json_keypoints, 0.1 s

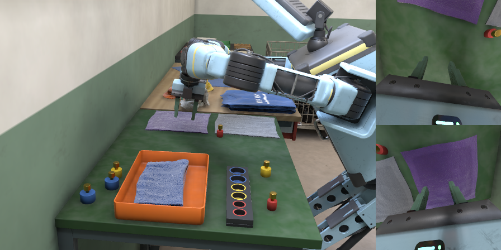R 593 -120 116, 14 9 -99, 99 7 14, 51. L 577 102 114, 13 -6 -99, -99 -7 -12, 51. Base. Camera 374 1363 530, 14 -93 -33, -99 -16 2
{"right": {"points": [577.0, -130.5, 234.6, 558.4, -122.6, 111.1, 628.3, -117.9, 121.2]}, "left": {"points": [562.2, 108.3, 233.1, 542.3, 99.0, 109.9, 612.2, 104.0, 118.5]}, "base": [0.0, 0.0, 0.000]}

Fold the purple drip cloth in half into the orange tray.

{"right": {"points": [597.0, -173.4, 234.2, 573.7, -165.1, 111.5, 643.9, -161.0, 118.9]}, "left": {"points": [581.8, 66.8, 231.5, 558.0, 57.5, 109.1, 628.2, 61.8, 115.5]}, "base": [-0.1, 0.1, 0.000]}
